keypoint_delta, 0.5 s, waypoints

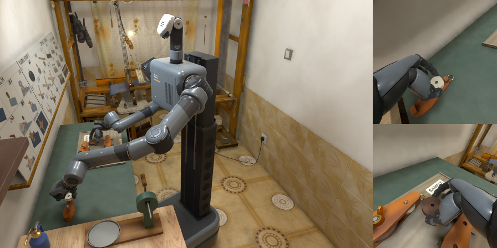R -564 850 1348, -31 90 -30, -62 5 78, 33, tips 18 12 124, 26 79 125, 6 45 64, -14 43 56. L -514 822 842, 4 97 25, 100 -3 -4, 19, tips 17 -21 123, 25 -67 125, 6 -45 63, -14 -43 56. Base. Camera 872, 1 47 88, 100 -2 0

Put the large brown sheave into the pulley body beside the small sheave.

R500494501489501512508499488t502520497i498482497m500500500r500499500 L500506500485501501515500499t504480495i498520493m500500500r500500500 B500500500
